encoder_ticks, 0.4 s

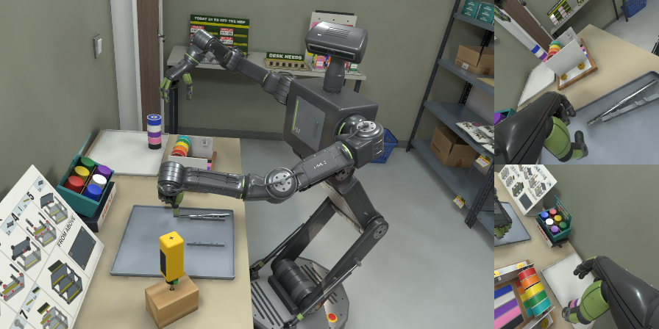R joints 109 73 -79 114 84 -87 41, 448 -329 1123, -1 1 -100, 100 0 -1, 64, tips 15 7 125, 23 86 126, 7 86 125, -10 41 65, -22 39 59. L joints 70 3 -48 39 83 -91 -79, 571 10 886, 0 0 -100, 29 96 0, 17, tips 17 -24 106, 17 -68 108, 6 -44 74, -10 -40 66, -21 -39 59. Torso joints 396. Base. Camera 899 968 1652, -44 -74 -50, -88 46 9
3292,2883,1149,3344,2999,1063,2511,64,15,7,125,23,86,126,7,86,125,-10,41,65,-22,39,59,2848,2082,1497,2492,2990,1018,1150,17,17,-24,106,17,-68,108,6,-44,74,-10,-40,66,-21,-39,59,396,0,0,2048

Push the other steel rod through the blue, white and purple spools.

3292,2883,1149,3344,2999,1063,2511,64,15,7,125,23,86,126,7,86,125,-10,41,66,-22,39,59,2846,2084,1497,2498,2989,1019,1151,10,17,-29,106,17,-64,107,6,-43,73,-11,-40,66,-21,-39,59,396,0,0,2048
